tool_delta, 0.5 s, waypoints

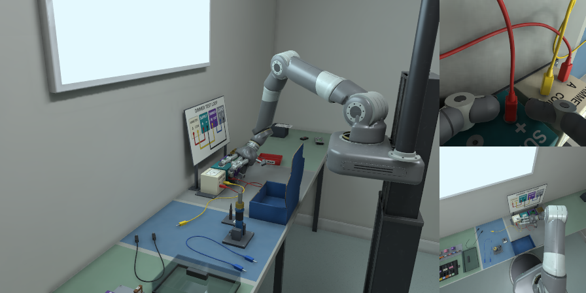R 71 662 1588, -53 71 -47, -31 -67 -67, 25, tips 0 -25 158, 30 124 158, 0 23 160, -30 123 159. Base. Camera 1506, 1 30 95, 100 -2 0

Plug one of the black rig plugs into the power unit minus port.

R502537474512497499504t500498500i500500500m500502500r500503497 B500500500
